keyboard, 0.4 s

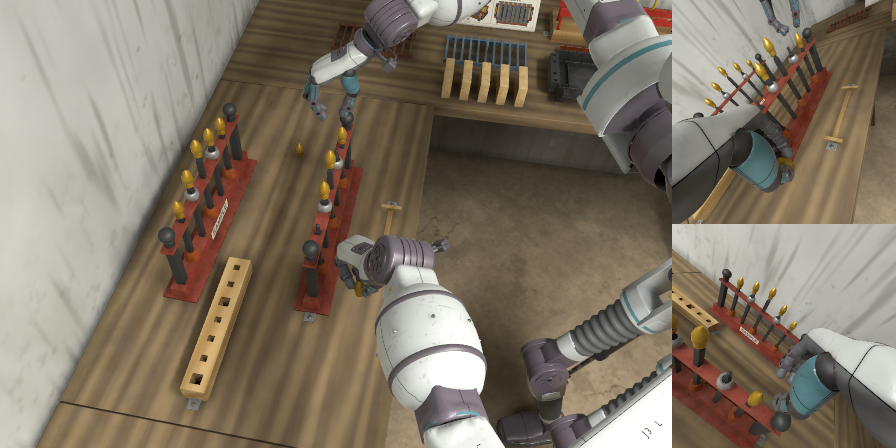R -10 923 1087, 0 100 1, -100 0 6, 25, tips 21 35 153, 34 80 154, 9 81 154. L 46 1041 697, -1 100 1, 63 1 -78, 11, tips 22 -42 153, 34 -73 154, 9 -74 155. Camera 1172, 0 77 63, 100 0 0

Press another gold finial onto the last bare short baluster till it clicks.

R> a49 f65 w43 q14 x1 L> a44 r82 w64 i1 j1 x11
